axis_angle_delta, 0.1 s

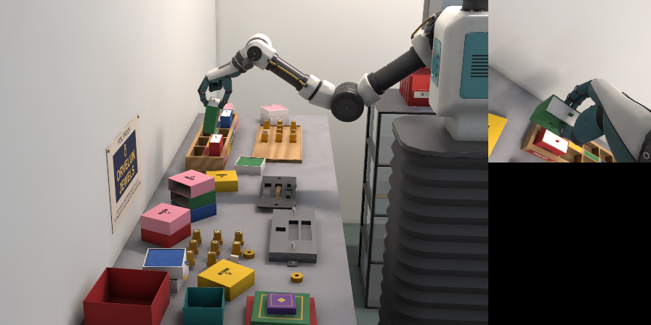R 668 -321 234, 17 -7 -98, 99 0 17, 31, tips 15 24 124, 24 70 125, 7 70 125, -10 42 56, -22 42 51. Base. Camera 403 1610 738, 8 -94 -34, -100 -9 0

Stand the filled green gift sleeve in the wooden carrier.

position: 0.0 0.0 0.0; rotation: 0.94 -0.29 0.19 0.1; gripper: 1.6; thumb: 0.1 1.4 -0.3; index: -0.1 -0.6 -0.2; middle: 0.0 -0.7 -0.3; ring: 0.0 0.0 0.0; little: 0.1 0.0 0.0
base: -0.1 -3.8 0.0
